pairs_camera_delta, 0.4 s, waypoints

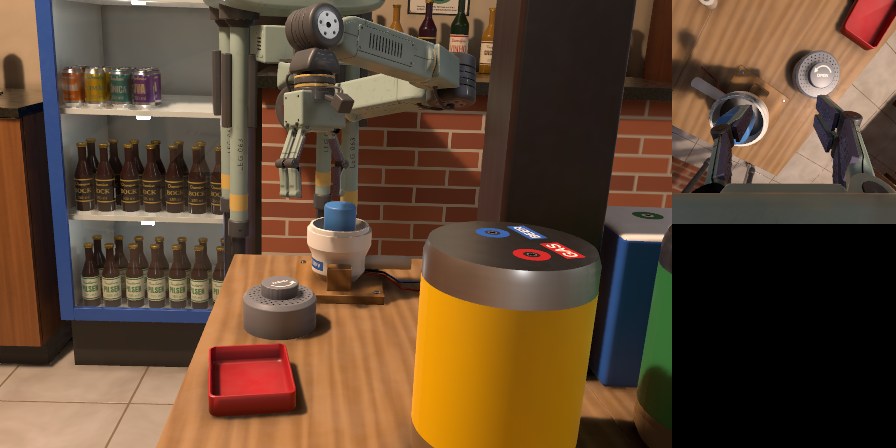R -32 -56 1071, 0 100 7, -80 5 -60, 78. Camera 427, 3 -96 -27

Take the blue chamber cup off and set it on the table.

position x=+37 y=-7 z=+81 rotation rx=-7.1 ry=+25.5 rz=-1.3
